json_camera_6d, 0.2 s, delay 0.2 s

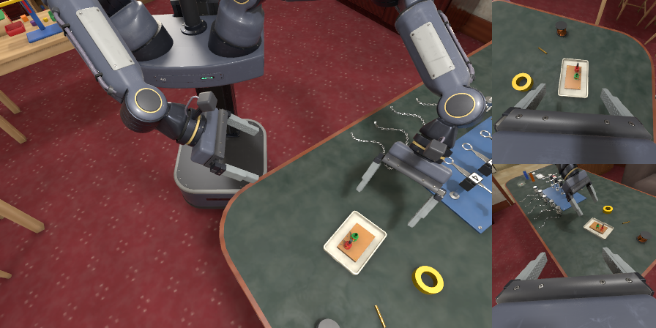R 12 -24 573, 84 31 44, -3 84 -54, 110. L 299 83 589, -41 82 39, -71 -56 43, 108. Camera 660, -7 -55 -83
{"right": {"position": [0.012, -0.024, 0.573], "rotation": [0.544, -0.443, -0.713, -0.028, 0.840, -0.542], "gripper": 0.110}, "left": {"position": [0.299, 0.083, 0.589], "rotation": [-0.576, 0.097, -0.812, -0.706, -0.560, 0.434], "gripper": 0.108}}

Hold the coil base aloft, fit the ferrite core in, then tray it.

{"right": {"position": [0.012, -0.023, 0.573], "rotation": [0.543, -0.444, -0.713, -0.027, 0.839, -0.544], "gripper": 0.110}, "left": {"position": [0.302, 0.078, 0.587], "rotation": [-0.575, 0.093, -0.813, -0.703, -0.565, 0.432], "gripper": 0.110}}
